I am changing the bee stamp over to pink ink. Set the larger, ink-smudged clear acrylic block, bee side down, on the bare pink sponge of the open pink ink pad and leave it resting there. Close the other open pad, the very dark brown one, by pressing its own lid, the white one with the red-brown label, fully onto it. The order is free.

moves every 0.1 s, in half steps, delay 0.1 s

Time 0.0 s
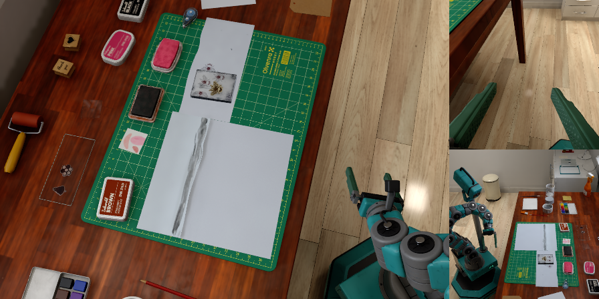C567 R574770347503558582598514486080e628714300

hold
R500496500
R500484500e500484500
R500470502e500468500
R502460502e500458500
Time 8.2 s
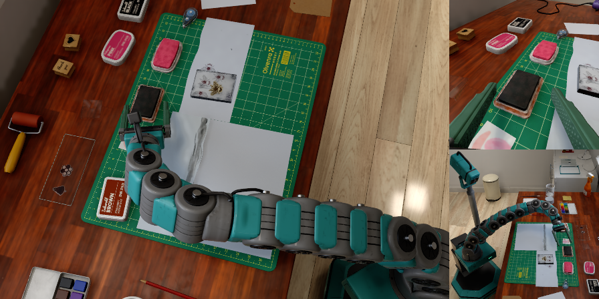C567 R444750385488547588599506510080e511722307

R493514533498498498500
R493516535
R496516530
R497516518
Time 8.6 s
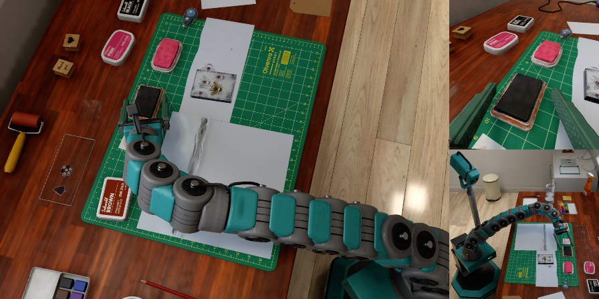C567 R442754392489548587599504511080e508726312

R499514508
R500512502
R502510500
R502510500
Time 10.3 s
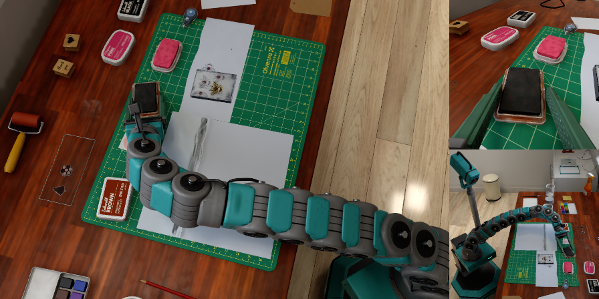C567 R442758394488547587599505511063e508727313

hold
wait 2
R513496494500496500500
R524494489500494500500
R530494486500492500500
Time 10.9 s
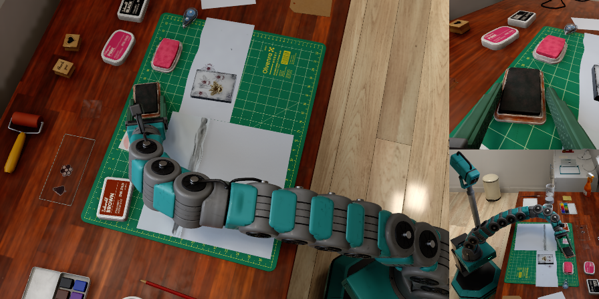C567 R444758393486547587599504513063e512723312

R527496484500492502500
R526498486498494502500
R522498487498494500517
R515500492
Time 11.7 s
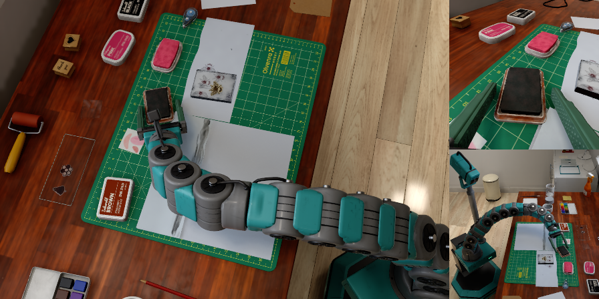C567 R450759389481547586598505519080e521715309

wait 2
R503484490
R505472481
R505464468498496500500
R499466455496492497500
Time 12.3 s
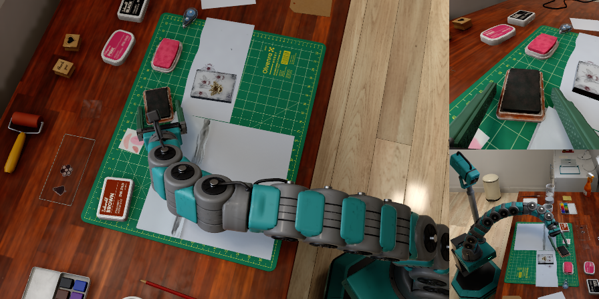C567 R450755386480547586598505520080e523712307

R488474433493484495500
R476486414487476490500
R472488405483474489500
R470488403483472489500
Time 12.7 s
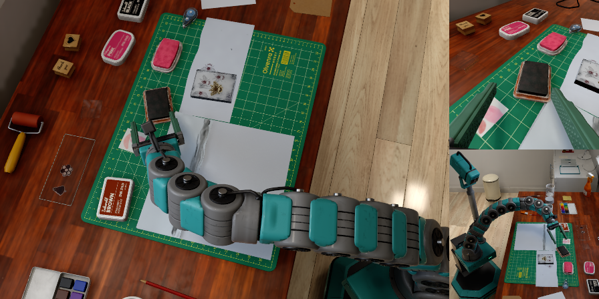C567 R447751373473553580595502531080e526708302

R470488401484470487500
R472490401484470487500
R472494401483472489500
R474494401483472489500
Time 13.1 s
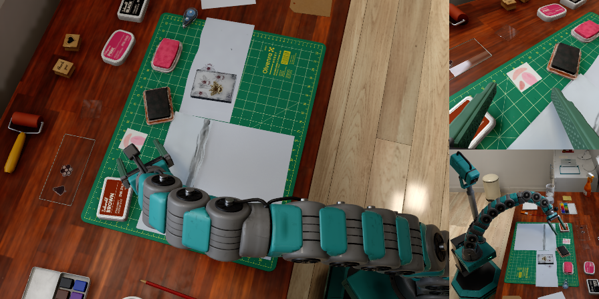C567 R439749349461567564585498553080e527703295

R474498401484472487500
R472500401486470488500
R472502401485470490500
R474500401483472489500
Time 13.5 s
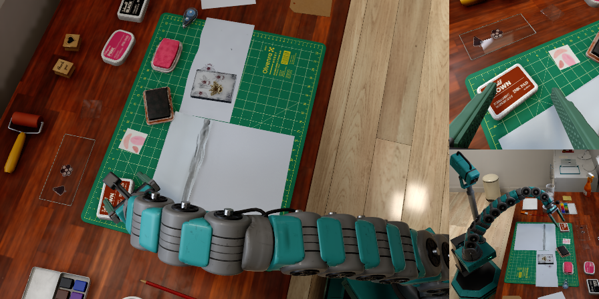C567 R433749327456577546571498570080e524704290

R479502410485474490500e460534472
R479504422487478492500e455544475
R486500441491484495500e459542488
R491502462493488495500e458548498
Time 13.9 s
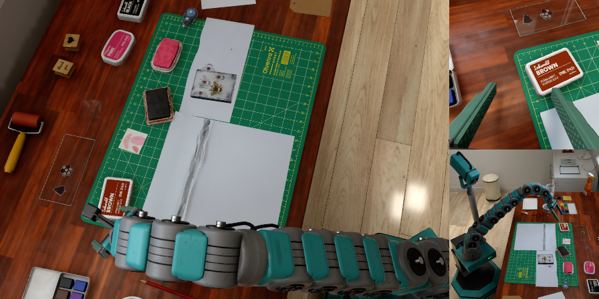C567 R428749308455584530557502582080e516711286

R495500479e465540501
R499502494e480526501
R504500501500500500500e490514499
hold
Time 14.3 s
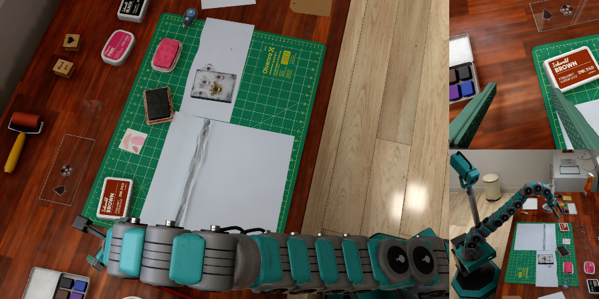C567 R427750304455586526554503584080e513715286

hold
hold
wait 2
R506500501
hold
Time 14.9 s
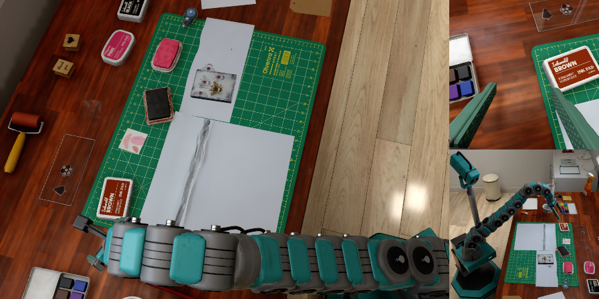C567 R427750304455586526554503584080e513715286

hold
hold
hold
R498512500
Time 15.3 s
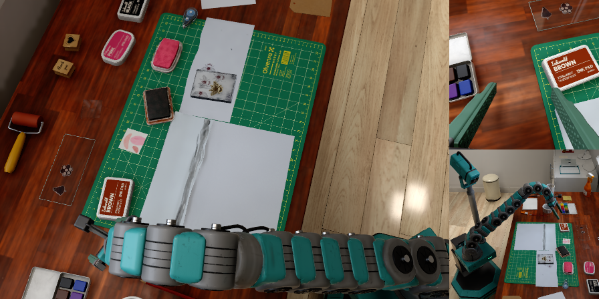C567 R427750304455586526554503584080e514713286

R494528497
R494540497
R494538499
R502526512
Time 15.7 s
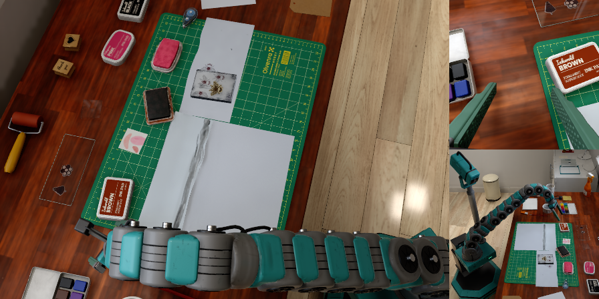C567 R426757304456586526554502584080e516712286

R506510525500498500500
R509498532
R509498532
R509498534
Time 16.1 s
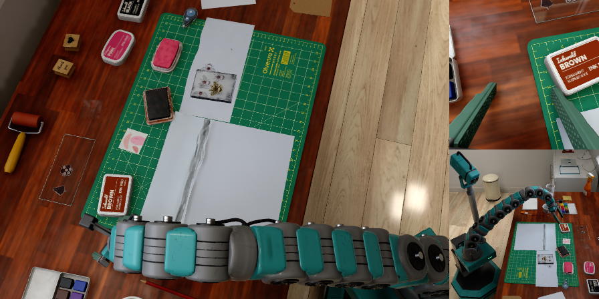C567 R426760309455586526553502585080e518710291

R507496533
R505494533
R505496533
R503496533
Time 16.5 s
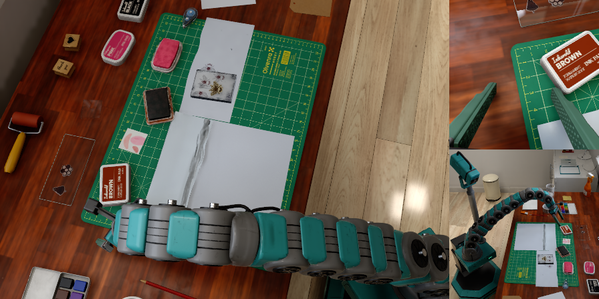C567 R427760316455586526553502585080e519709294

R503496533
R501498533
R499498532
R497498532
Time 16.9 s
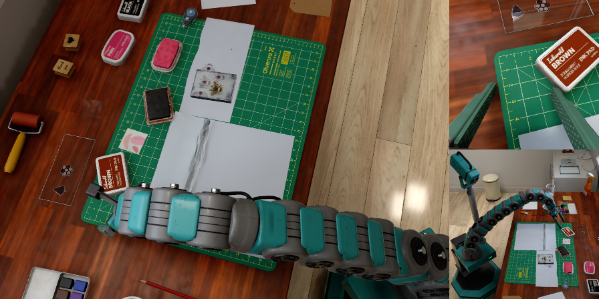C567 R427760324455586526553502585080e518710300

R495498532
R496498530
R496496524
R503486508502502502500
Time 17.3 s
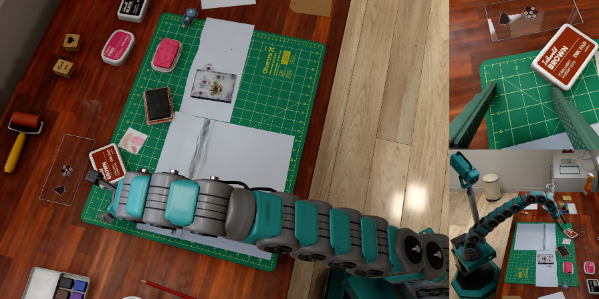C567 R426760331456586525553502585080e516712304

R509478493503506505500
R508478499509514507500
R502484512514522512500
R501492520516524515500
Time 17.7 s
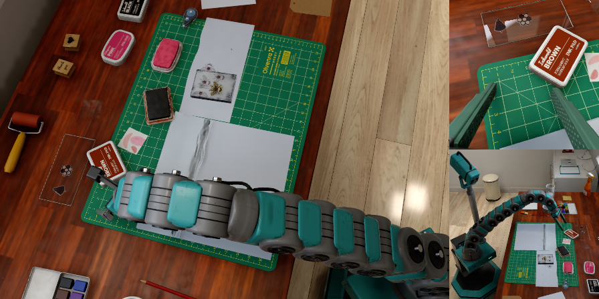C567 R427756332454583533560501580080e519709300

R501490522516526515500
R502492525516526515500
R501494522518526515500
R501490522518526515500
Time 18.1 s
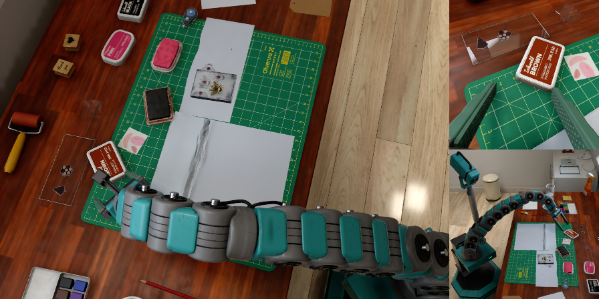C567 R427755337454572552574499567080e520710294

R501494520516526513500
R503496519513522510500
R502494512511514510500
R503492508505508507500
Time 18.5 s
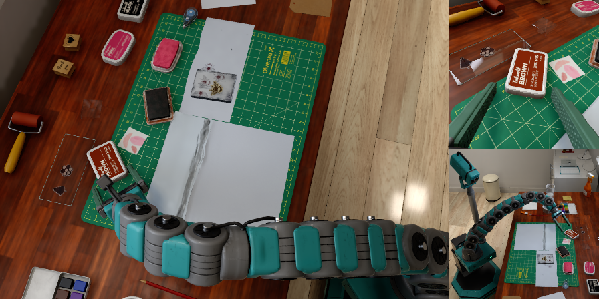C567 R426754341458562566585500553080e517715290

hold
hold
hold
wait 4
R495498509500502500500
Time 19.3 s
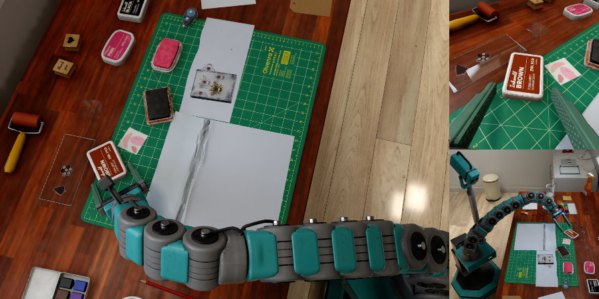C567 R427754342459560568586500551080e517715290

R487498522502506500500
R481502534502508500500e456542514
R480510539500506498500e453548515
R483512534502504500500e463542515
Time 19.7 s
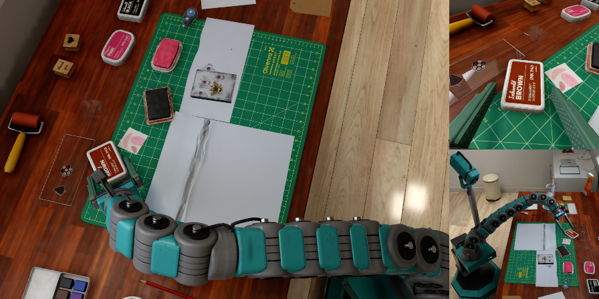C567 R423754347462561570588500548080e511720292

R490516525
R495514518
R497510510
R499504506
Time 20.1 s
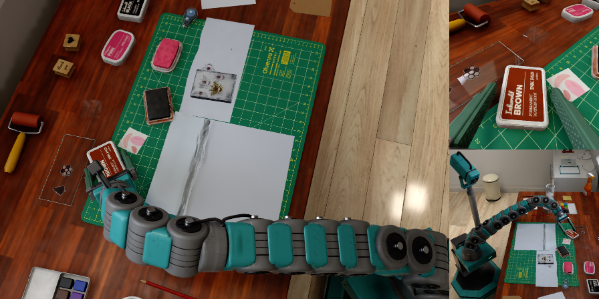C567 R420758353463560571588499547080e506726295

hold
hold
R502496500500500500460
R502498500500500500460
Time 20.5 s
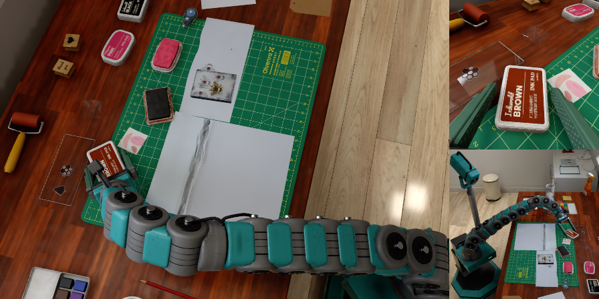C567 R420759353463560571588499547080e506726296

R502498498500500500460
R502496498
R502496500500500500460
R502498500500500500490
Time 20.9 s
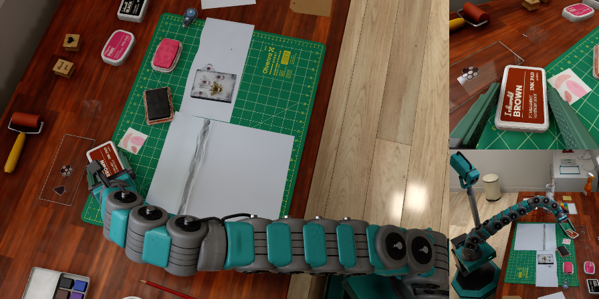C567 R420759353463560571588499547069e506726296

R502498500500500502490
R502496498500500502490
hold
hold
hold
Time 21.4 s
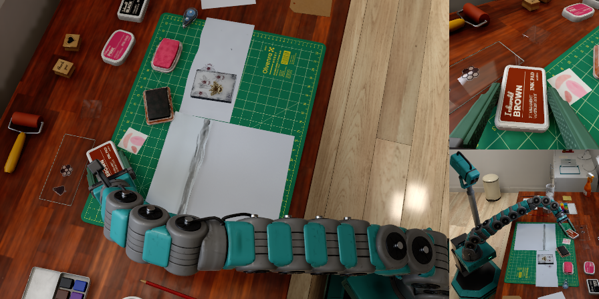C567 R420759353463560571588500547069e506726296

hold
R506482499
R516470502500502500500
R539468520500508500500
R565478540500512500500
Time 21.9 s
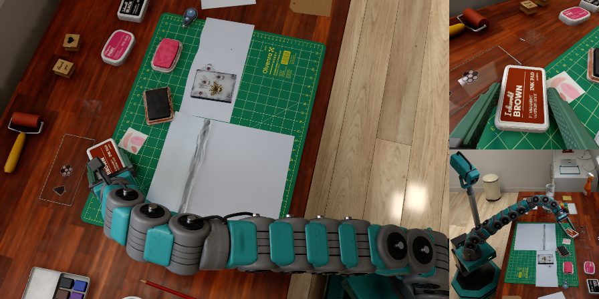C567 R424754355464560572590500545069e509722296

R583486553498514498500
R590490558498516498500
R592494562498518500500
R592496562498518500500
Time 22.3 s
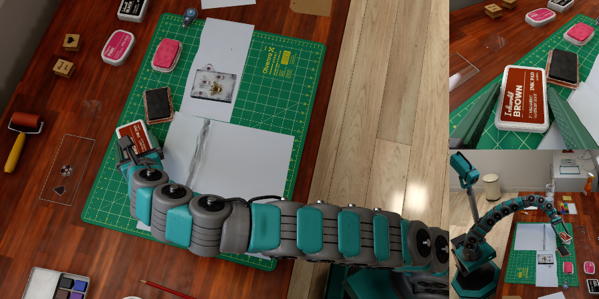C567 R442752367472560575594500535069e522710301

R592494560498518498500
R590496560498516498500
R585494555500516498500
R574496547500514498500
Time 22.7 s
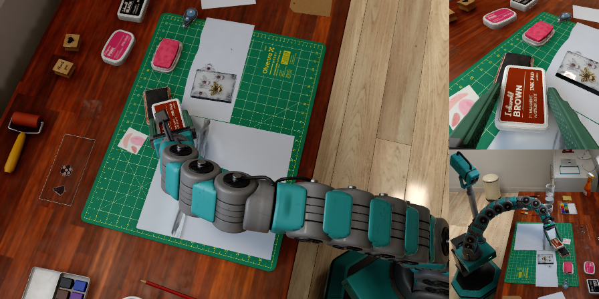C567 R462752381481560578597500523069e533703306

R551496536500510500500
R535494523500506500500
R521496511500504500500
R508498501
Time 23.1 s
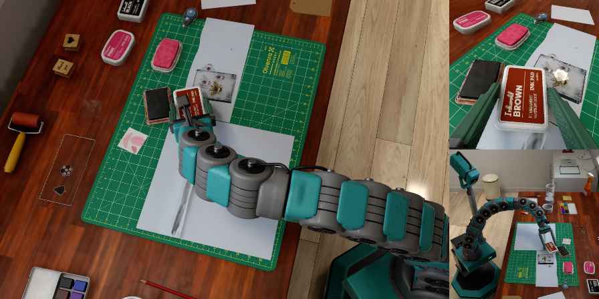C567 R470751386486560579598500518069e537700309

hold
hold
R488500502
R473500506
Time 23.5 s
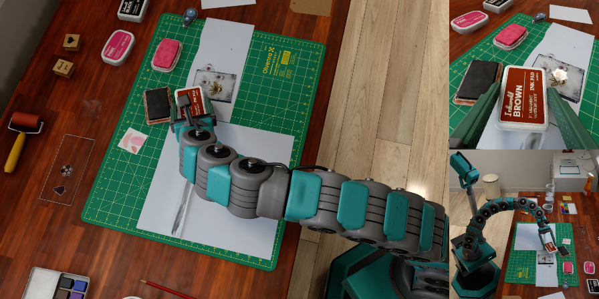C567 R469751386486560579598500518069e536701309

R458502510500500500500
R450498513
R445504514
R443500514
